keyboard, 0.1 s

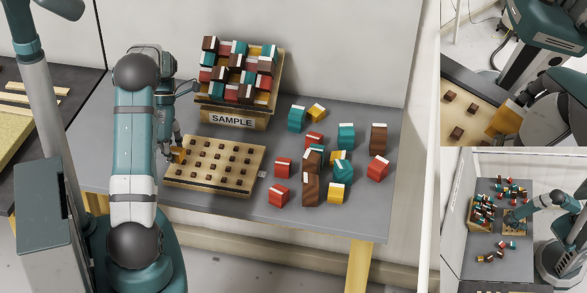R -172 1191 1325, 23 97 2, -35 10 -93, 21, tips 15 22 124, 15 71 125, 6 45 64. Base. Camera 1270, -3 66 75, 100 4 0

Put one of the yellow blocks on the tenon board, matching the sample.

> d1 f6 s5 k1 q1 j2 x15
